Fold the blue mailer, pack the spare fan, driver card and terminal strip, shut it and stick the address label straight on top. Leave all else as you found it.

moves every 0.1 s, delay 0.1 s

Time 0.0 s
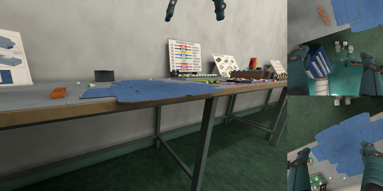C515 R537459330500600501400500497126t500425646i512574647m488574647e596422290 L458452288501600500600499505126t500575645i512426647m488426647e390421272 E498514

hold
R500498500 L500498500
R500493499e500505506 L500493499e502502508
R500487499e500505510 L500487499e503500513
R500482500e499499509 L500482500501500500500e503494512
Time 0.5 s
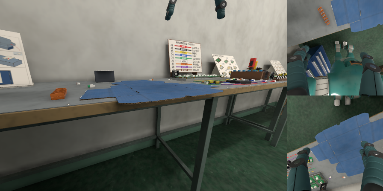C515 R537458329500600501400500497126t500425646i512574647m488574647e596424291 L458451288501600500600499504126t500575645i512426647m488426647e391422273 E498514

R500476500e497493507 L500477500e504489509
R500471499501500500500e495490506 L500472499e507486509
R500473499e495488504 L500473499e506485506
R500478500e497487502 L500478500e504484503
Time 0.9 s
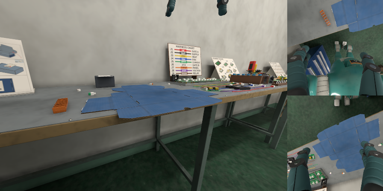C515 R537456328500600502400500497126t500425646i512574647m488574647e595431293 L458449287501600501600499504126t500575645i512426647m488426647e393427277 E498514

R500480500e497486501 L500480500e502484501
R500478499e497484500 L500479499e503482501
R500478499e497483499 L500478499501500500500e502480499
R500478499e497482498 L501478499e501478496
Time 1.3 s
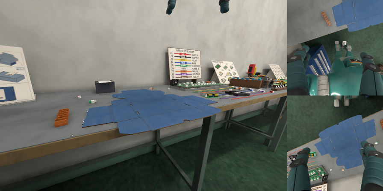C515 R537456327500600502400500497126t500425646i512574647m488574647e594434293 L458449285501600501600499504126t500575645i512426647m488426647e394430276 E498514

R500478500501500500500e497482498 L500478499e501478495
R500478499e497480496 L500478500e501478495
R500478499e497478495 L500478500e501478494
R500480500e497479494 L500480499e501479493
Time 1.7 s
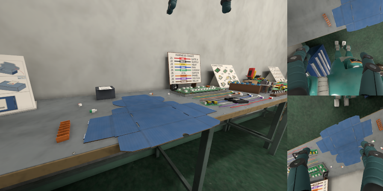C515 R537457325500600503400500497126t500425646i512574647m488574647e593437290 L459450284501600502600499504126t500575645i512426647m488426647e394431273 E498514

R500482500e497481494 L500481499e501481493
R500485500e497484495 L500484500e501484494
R500486500e496486494 L500486501e501485494
R500488501499500500500e496484492 L500487501e500483491
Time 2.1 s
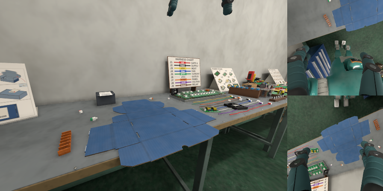C515 R537459324500600503400500497126t500425646i512574647m488574647e591438286 L459453282501600501600499505126t500575645i512426647m488426647e395432268 E498514

R500492502e495484490 L500490502500500500500e500483488
R500501503498500500500e496494495 L500499503498500500500e500492494
R500504503 L500502504
hold
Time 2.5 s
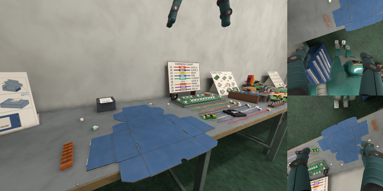C515 R537466324499600501400499496126t500425646i512574647m488574647e589442283 L459459283501600500600499504126t500575645i512426647m488426647e395436264 E498514

hold
hold
hold
B500498499
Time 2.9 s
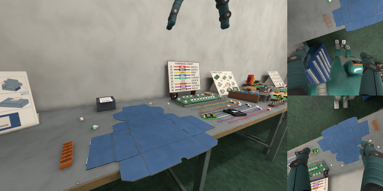C515 R537466324500600501400500497126t500425646i512574647m488574647e589442283 L459459283501600500600499504126t500575645i512426647m488426647e395436265 E498514

B500493498
B501486496
L503499499 B501479493
B501473491
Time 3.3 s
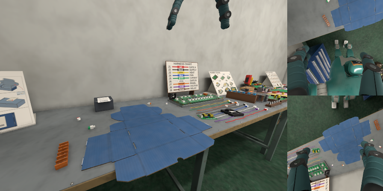C515 R537466324500600501400500497126t500425646i512574647m488574647e589442283 L459459283501600500600499504126t500575645i512426647m488426647e394436264 E498514

B501469490
B502467490
B502467490
B502469490
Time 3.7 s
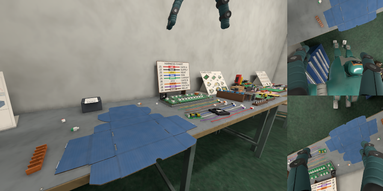C515 R537466324500600501400500497126t500425646i512574647m488574647e587442283 L459459283501600500600499504126t500575645i512426647m488426647e393436264 E498514

B501473491
B501478493
B501484495
B500491497
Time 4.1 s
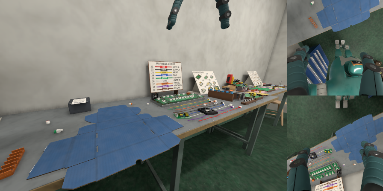C515 R537466324499600501400499497126t500425646i512574647m488574647e588442283 L459459283501600500600499504126t500575645i512426647m488426647e394436265 E498514

hold
hold
hold
hold
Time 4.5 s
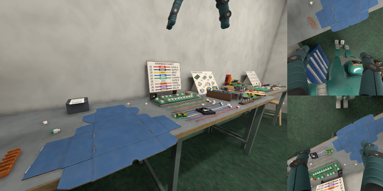C515 R537466324500600501400500497126t500425646i512574647m488574647e590442283 L459459283501600500600499504126t500575645i512426647m488426647e395436265 E498514

hold
hold
hold
hold
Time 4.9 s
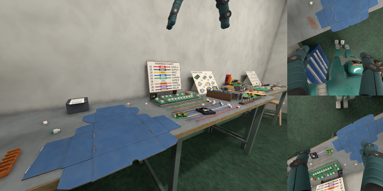C515 R537466324500600501400500497126t500425646i512574647m488574647e589442283 L459459283501600500600499504126t500575645i512426647m488426647e395436265 E498514

R500500500 L500500500 E502507
E508530
E517561
E525587
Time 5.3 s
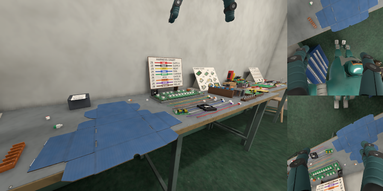C521 R540464323500600501400500499126t500425646i512574647m488574647e591440281 L460456284501600500600499502126t500575645i512426647m488426647e396434268 E500520

E527595
E523580
E514550
hold
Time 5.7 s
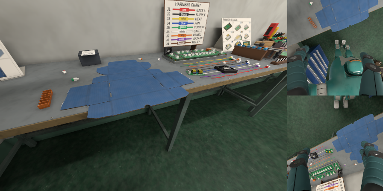C541 R549456321500600501400500509126t500425646i512574647m488574647e596432273 L466448290501600500600499492126t500575645i512426647m488426647e401426280 E506540

hold
hold
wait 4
L501501499499500500500
L503504498497500499500
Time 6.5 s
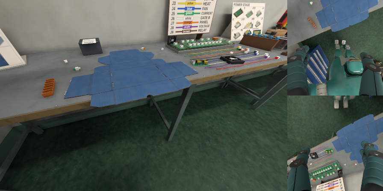C542 R550455321500600501401500510126t500425646i512574647m488574647e596431273 L467448290501600500600499491126t500575645i512426647m488426647e401425281 E506542

L506507496495499497500
L509510493493499496500
L511513490490498495500
L514515487487497494500
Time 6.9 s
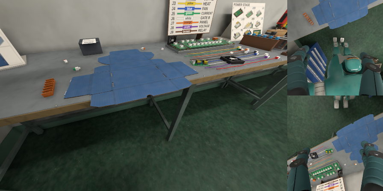C542 R550455321500600501401500510126t500425646i512574647m488574647e596431273 L469451288504600493600495492126t500575645i512426647m488426647e401427282 E506542

L516516485485497494500
L518516482482496493500
L520515478479494492500
L521513475476493492500
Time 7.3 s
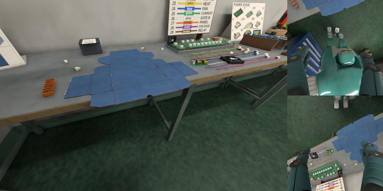C542 R550455321500600501401500510126t500425646i512574647m488574647e596431273 L478458280516593468599483501126t500575645i512426647m488426647e401435286 E506542

L522510474473491492500
L523506474469489493500
L524502475466488494500
L524497477463486495500e497538505
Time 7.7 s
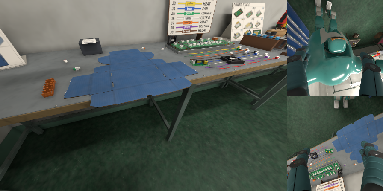C542 R550455321500600501401500510126t500425646i512574647m488574647e596431273 L487461270530574440595478520126t500575645i512426647m488426647e401444288 E506542

L524491481459485497500
L524486488456484499500
L523484497454483501500
L522484508451483503500e494545494
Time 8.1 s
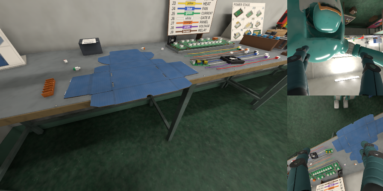C542 R550455321500600501401500510126t500425646i512574647m488574647e596431273 L498457261549529418587495550126t500575645i512426647m488426647e400459290 E506542

L521486519447484506500e494548491
L520492530444485509500e494548487
L519502541441485511500e493548483
L518514552439486513500e493547480
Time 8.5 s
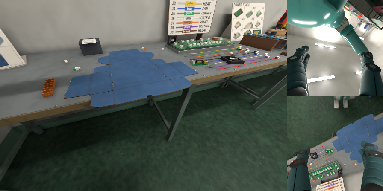C542 R550455321500600501401499510126t500425646i512574647m488574647e596431273 L507450269568473432571545554126t500575645i512426647m488426647e397479286 E506542

L518528559439487514500
L518539563443487515500
L517548563449487517500
L516552562456486518500
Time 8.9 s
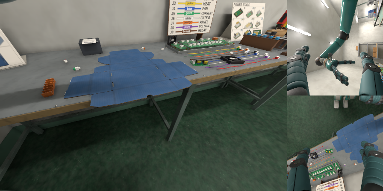C542 R550455321500600501401500510126t500425646i512574647m488574647e596431273 L515460295586450486550586503126t500575645i512426647m488426647e395496278 E506542

L513552560462485518500
L509550559468485518500
L505547558472484519500
L500542556475484520500
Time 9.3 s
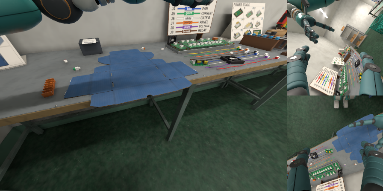C542 R550455321500600501401500510126t500425646i512574647m488574647e596431273 L521484322594478528532585459126t500575645i512426647m488426647e398502276 E506542

L495539553477484520500
L490535549478484519500
L486533543479484518500
L483530536479484517500
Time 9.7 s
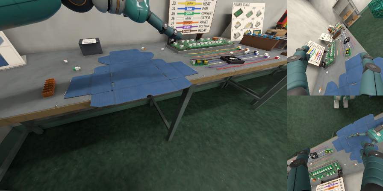C542 R550455321500600501401500510126t500425646i512574647m488574647e596431273 L519502345585518549522573435126t500575645i512426647m488426647e404501281 E506542

L480527530479485516500e515490513
L478524523480485516500e516490512
L477521517480486515500e515489511
L477518511481487515500e515489511
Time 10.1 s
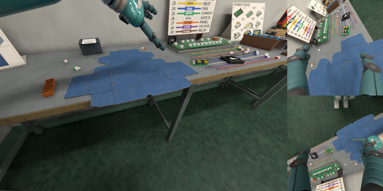C542 R550455321500600501401500510126t500425646i512574647m488574647e596431273 L510515358565553555523555420126t500575645i512426647m488426647e410497286 E506542

L477516506481488514500e514490511
L477512502482488513500e513490510
L479508498483489512500e513489508
L480505494484490512500e513489507
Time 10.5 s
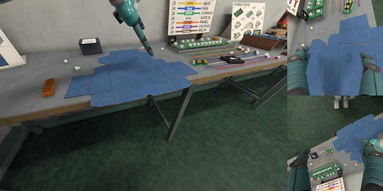C542 R550455321500600501401500510126t500425646i512574647m488574647e596431273 L499523361543578546530536411126t500575645i512426647m488426647e416492290 E506542

L480503492485491511500e512490507
L482503491486491510500e511492506
L484499491487492509500e510491506
L486497490488494509500e510491506
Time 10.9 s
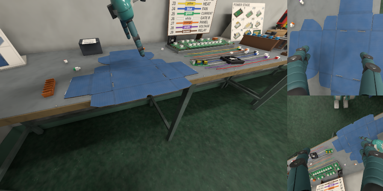C542 R550455321500600501401500510126t500425646i512574647m488574647e596431273 L491525357524592531538520410126t500575645i512426647m488426647e420489293 E506542

L487497490489495508500e509493505
L489496491491495507500e508494504
L490495491492496506500
L492497492493496505500
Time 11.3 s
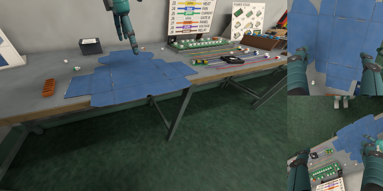C542 R550455321500600501401500510126t500425646i512574647m488574647e596431273 L485524353511598517544510411126t500575645i512426647m488426647e424485295 E506542

L494497494494497504500
L495497495495498503500
L496498496497499503500
hold
